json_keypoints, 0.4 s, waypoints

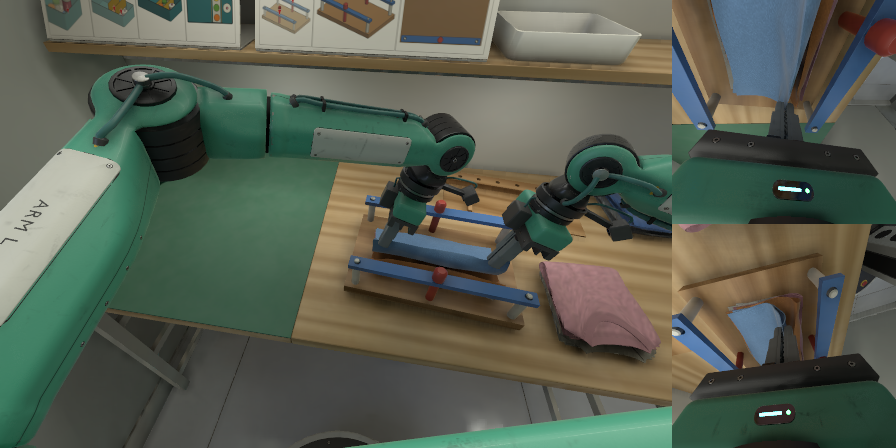R 420 -333 93, -1 30 -95, -93 34 12, 2. L 490 -143 92, -3 30 -95, -93 33 13, 2. Base. Head -6 46. Camera 135 -11 514, 69 -7 -72, -10 -99 0
{"right": {"points": [421.3, -368.9, 207.6, 430.2, -336.6, 91.8, 409.5, -329.0, 94.5]}, "left": {"points": [493.2, -178.7, 206.2, 479.6, -139.3, 93.2, 500.2, -146.7, 90.3]}, "base": [0.0, 0.0, 0.000], "head": [-0.100, 0.800]}

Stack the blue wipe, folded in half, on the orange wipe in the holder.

{"right": {"points": [407.6, -363.3, 186.4, 411.7, -329.5, 70.8, 390.6, -321.8, 74.5]}, "left": {"points": [479.7, -173.5, 185.9, 461.2, -132.9, 74.0, 481.3, -140.1, 70.1]}, "base": [0.2, 0.1, 0.000], "head": [-0.098, 0.799]}
